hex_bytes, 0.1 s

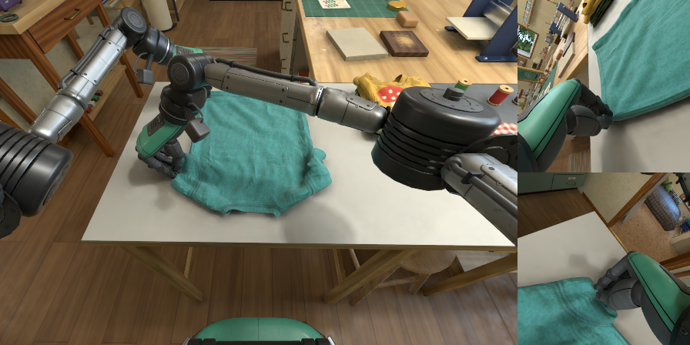R -182 405 305, 7 100 3, -95 7 -31, 0, tips 14 41 124, 22 50 126, 4 50 126, -12 47 122, -28 49 109. L -146 390 561, 3 96 27, -98 9 -19, 0, tips 15 -43 124, 21 -53 126, 3 -48 126, -13 -47 122, -28 -49 109. Base. Head 0 46. Camera 1281, 0 80 60, 100 0 0

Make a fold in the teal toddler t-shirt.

8017FF7F0800800800FFF800800800800800800800800800800800800800800800800800800800800800FFF800800800800800800800800800800800800800800800800800800800800
